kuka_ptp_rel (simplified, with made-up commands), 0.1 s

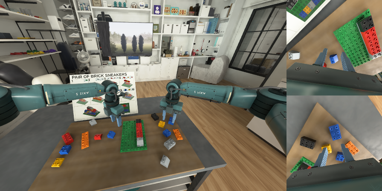R joints 94 44 -97 91 -87 85 83, 504 -224 64, -1 0 -100, -59 -81 1, 44. L joints 100 19 -107 79 -78 78 9, 524 75 69, 1 -1 -100, -74 -67 0, 44. Torso joints 310. Base. Camera 119 -14 463, 85 -13 -50, -15 -99 0

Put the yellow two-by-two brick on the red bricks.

R: PTP_REL {A1 -0.09, A2 -0.67, A3 0.05, A4 -0.39, A5 0.00, A6 -0.02, A7 0.29}
L: PTP_REL {A1 -0.05, A2 4.30, A3 0.04, A4 2.77, A5 -1.12, A6 0.19, A7 -10.84}
